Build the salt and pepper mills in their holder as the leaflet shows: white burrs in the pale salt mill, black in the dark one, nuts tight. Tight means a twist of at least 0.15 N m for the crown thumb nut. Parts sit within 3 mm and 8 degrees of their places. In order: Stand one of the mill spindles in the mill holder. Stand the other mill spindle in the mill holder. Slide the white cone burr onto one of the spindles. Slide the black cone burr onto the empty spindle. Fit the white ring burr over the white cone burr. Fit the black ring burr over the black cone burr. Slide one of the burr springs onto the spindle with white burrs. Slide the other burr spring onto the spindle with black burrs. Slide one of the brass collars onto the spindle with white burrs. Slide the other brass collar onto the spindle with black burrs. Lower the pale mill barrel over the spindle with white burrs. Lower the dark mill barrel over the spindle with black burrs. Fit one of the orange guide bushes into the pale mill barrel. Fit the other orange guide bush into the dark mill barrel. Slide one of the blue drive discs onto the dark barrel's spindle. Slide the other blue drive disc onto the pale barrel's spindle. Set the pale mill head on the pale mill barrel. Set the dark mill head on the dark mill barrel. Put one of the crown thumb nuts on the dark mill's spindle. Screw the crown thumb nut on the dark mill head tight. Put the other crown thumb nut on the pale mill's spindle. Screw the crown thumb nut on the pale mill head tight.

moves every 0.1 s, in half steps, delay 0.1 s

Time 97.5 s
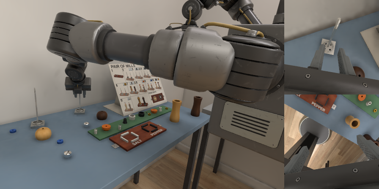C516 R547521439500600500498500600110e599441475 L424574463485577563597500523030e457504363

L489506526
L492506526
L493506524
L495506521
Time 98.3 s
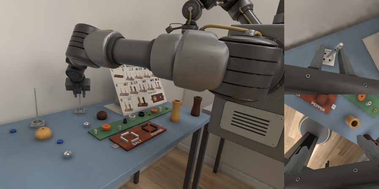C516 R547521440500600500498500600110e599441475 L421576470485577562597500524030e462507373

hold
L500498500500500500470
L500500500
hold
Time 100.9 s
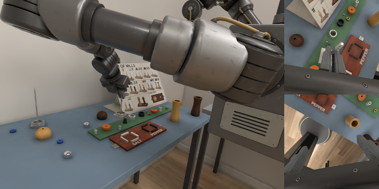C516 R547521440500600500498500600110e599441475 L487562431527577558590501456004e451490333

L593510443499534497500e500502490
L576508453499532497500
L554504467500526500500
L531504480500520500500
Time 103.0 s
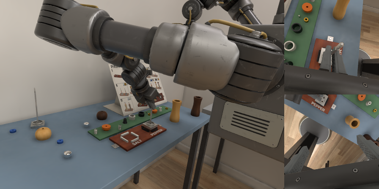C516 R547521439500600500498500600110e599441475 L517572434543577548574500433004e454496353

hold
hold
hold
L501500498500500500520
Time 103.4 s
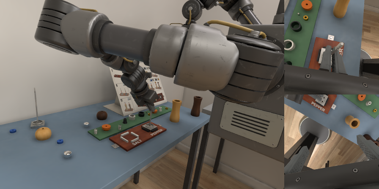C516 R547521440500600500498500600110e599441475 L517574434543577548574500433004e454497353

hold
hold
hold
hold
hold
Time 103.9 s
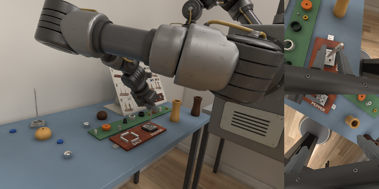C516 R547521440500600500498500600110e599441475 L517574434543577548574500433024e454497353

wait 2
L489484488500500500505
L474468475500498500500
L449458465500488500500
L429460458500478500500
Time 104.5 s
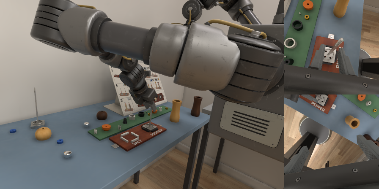C516 R547521440500600500498500600110e599441475 L514570431542577548575500434029e452494346

L409468464500472500500e488478409
L397480473500468500500e492486417
L389490481500468500500e495496426
L387496485500470500500e497504434
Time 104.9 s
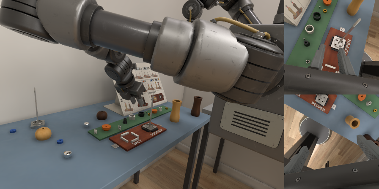C516 R547521439500600500498500600110e599441475 L494564424531576556587500451029e450491328

L385500486500472500500e498506443
L387502488500472500500
L389504489499472502500
L388504490499472502500
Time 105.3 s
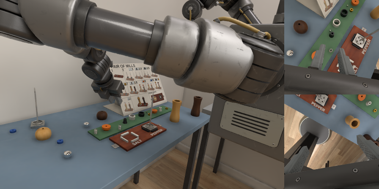C516 R547521439500600500498500600110e599441475 L471564421520576562595500470029e450493318

L386506492500472500500
L386506492500474500500
L385506491499474502500
L385506491499472502500e500500500
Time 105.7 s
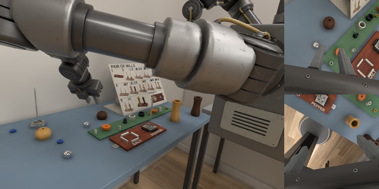C516 R547521440500600500498500600110e599440475 L447565419508576564599500488029e450495315

L388506490500470500500
L386506492500470500500
L385508491499470502500
L386508489501468503500
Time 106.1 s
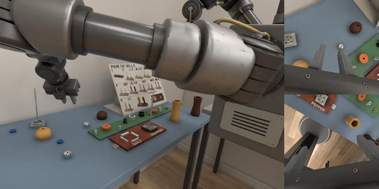C516 R547521440500600500498500600110e599441475 L424566417495577564600499509029e449496317

L389508489501466503500
L398508490500464500500
L420506493500468500500
L443504497502474501500
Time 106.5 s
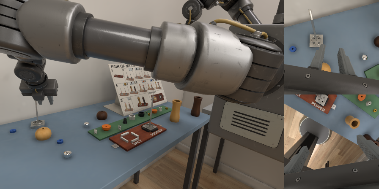C516 R547521439500600500498500600110e599441475 L402568415480577561595499532029e449499322

L468502497501480503500
L484500499499486502500
hold
hold
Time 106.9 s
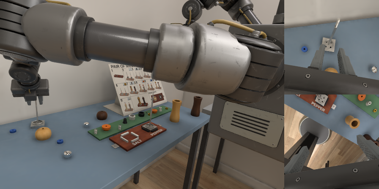C516 R547521439500600500498500600110e599441475 L395569414472577558590500544029e449499324

hold
L494514513
L486526527500498500500
L484530533500496500500
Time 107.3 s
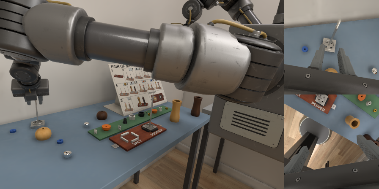C516 R547521439500600500498500600110e599441475 L394570416472577558590500544029e449501328

L484524533
L487518530
L489512526
L491508520
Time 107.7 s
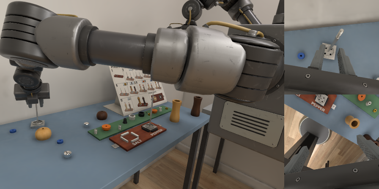C516 R547521440500600500498500600110e599441475 L391575423471577557589500545029e449504336

L492506519
hold
hold
hold
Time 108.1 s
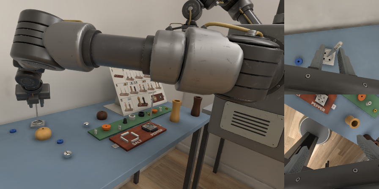C516 R547521440500600500498500600110e599441475 L390576426471577557589500545029e450505339

hold
L500500500
L499500502500498500470
hold
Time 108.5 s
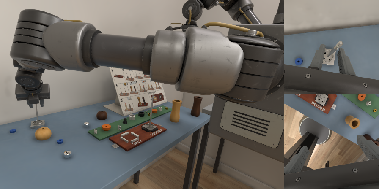C516 R547521439500600500498500600110e599441475 L390576425471577557589500545029e450506339

hold
L501500498
hold
hold
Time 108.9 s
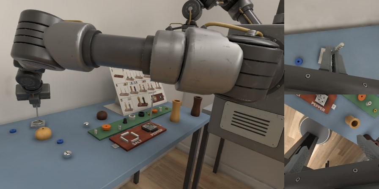C516 R547521440500600500498500600110e599441475 L390576426470577557589500546004e450506339

hold
hold
L503476499500504500500
L507452497500508500500
L527432492500518500500
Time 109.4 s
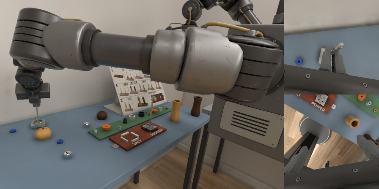C516 R547521440500600500498500600110e599441475 L390572425472577558590500544004e450503338

L556434483500530500500e499448448
L583446475500538500500
L600460467500540500500
L610476464501540498500
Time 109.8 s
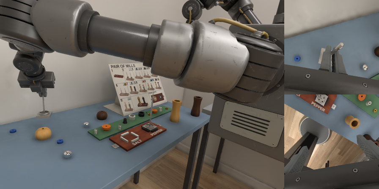C516 R547521440500600500498500600110e599441475 L405561421485577563598501522004e450494326

L615484463501540498500
L620492464500538500500
L622498465500536500500
L620504464498536499500e508494450
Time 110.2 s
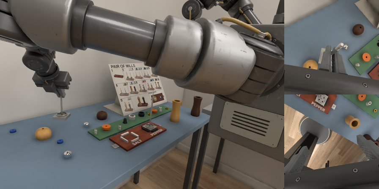C516 R547521440500600500498500600110e599441475 L429559413502576565600501496004e451492311

L620508464499536497500e508496460
L619510465499536497500
L617512464500536500500
L618512463500538500500
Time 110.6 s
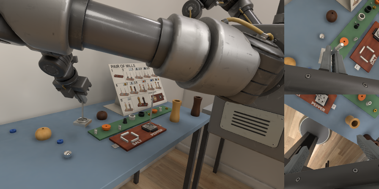C516 R547521440500600500498500600110e599441475 L453561406518577562596501472004e452492303

L618512463501538498500
L612510465499540497500e502500489
L599508469498540499500e499498497
L578506476500536500500e499494504
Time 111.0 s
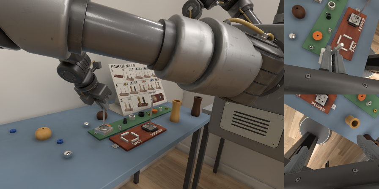C516 R547521439500600500498500600110e599440475 L475563399534577554585500447004e453493300

L554506481500528500500
L530502489500520500500
L516500494500514500500
hold
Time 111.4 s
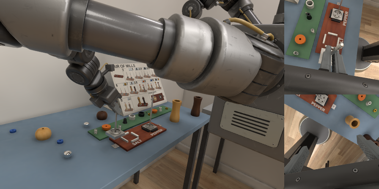C516 R547521440500600500498500600110e599441475 L483564396542577549575501434004e453492301

hold
hold
L516500516
L532504534498502499500
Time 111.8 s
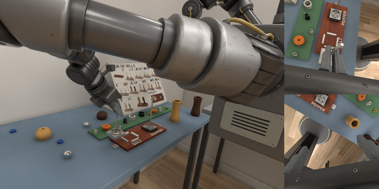C516 R547521439500600500498500600110e599441475 L484564397542577548575501434004e452492303

L546506549
L549508556
L543516547
L535526534e493510549
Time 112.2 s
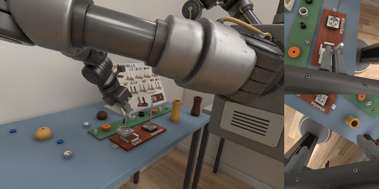C516 R547521440500600500498500600110e599441475 L493566408543577547574500433004e450492316

L519530515e495512528
L507528505e496514512
L500524500e496514502
L500520500e498512503
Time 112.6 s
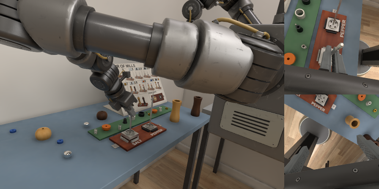C516 R547521439500600500498500600110e599441475 L496572410543577547574500433004e449495320

Le499506502
L500504500500500500500
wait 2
L500500500500500500520
hold
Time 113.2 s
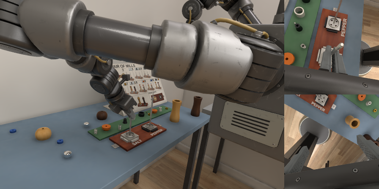C516 R547521440500600500498500600110e599441475 L496574410543577548574500433004e449497321

hold
hold
hold
hold
R507494517 L489482485500500500507
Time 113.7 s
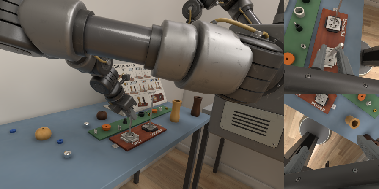C516 R547521440500600500498500600110e599441475 L495574410543577548574500433024e449497321

R515486537 L473464472
R527476560e554492518 L455446474500498500500
R533470576e571478506 L445440489500498500500
R537468587e575478503 L442444523500496500500
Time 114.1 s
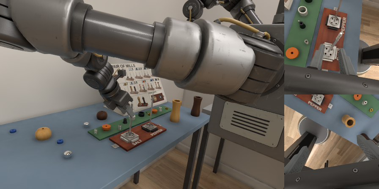C516 R550518448500600500498500600110e609439478 L489566405543576548575500434031e451492311

R536468588e570480497 L452458562500496500500
R535468590e563480493 L471478594499494502500
R533470586e552484492 L493496612500494500500
R529474571 L516512613500494500500
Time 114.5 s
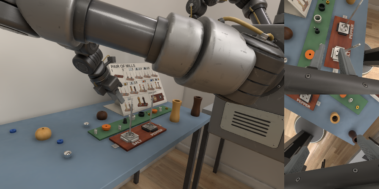C516 R558511466500600500498500600110e623435477 L480558419541577549577500436031e451488325

R522478556 L533522610500494500500e509506613
R516484540 L548528603500494500500
R511490527 L557534597502494501500
R506496512 L564538593
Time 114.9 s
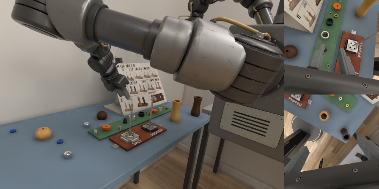C516 R562507477500600500498500600110e627435477 L488563441540577550579499439031e453491348

L570538589502496501500
L573538587
L576540584
L578542581e547528593
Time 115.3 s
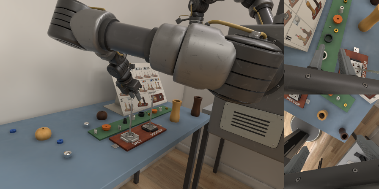C516 R563506478500600500498500600110e627435477 L502571460538577551580500440031e460497369

L580542577500500500500
L580538577500502500500
L580538575
L571532566502504501500
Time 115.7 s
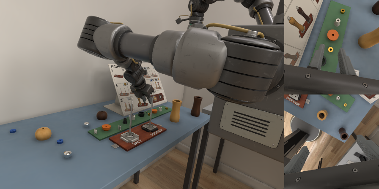C516 R563507478500600500498500600110e627435477 L518579476539577551580499439031e472504387

L559526555
L539518539502502501500
L526512525
R498498499 L514506512501502498500
